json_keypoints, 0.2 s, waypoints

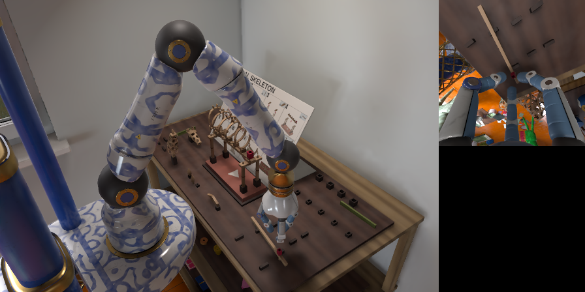R 361 -206 106, 0 1 -100, 37 -93 -1, 24, tips 0 -20 147, 17 10 146, -17 10 147. Base. Camera -122 -633 833, 48 66 -57, 78 -62 -6
{"arm": {"points": [360.9, -207.8, 225.5, 353.0, -185.9, 105.8, 369.0, -226.4, 105.2], "thumb": [0.0, -19.9, 146.6], "index": [16.9, 10.0, 146.3], "middle": [-17.0, 10.0, 146.9]}, "base": [0.0, 0.0, 0.000]}

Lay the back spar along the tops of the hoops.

{"arm": {"points": [356.4, -222.7, 211.6, 350.3, -201.2, 91.7, 362.5, -243.1, 91.5], "index": [16.9, 9.6, 146.7], "middle": [-16.6, 9.7, 146.9]}, "base": [0.0, 0.1, 0.000]}
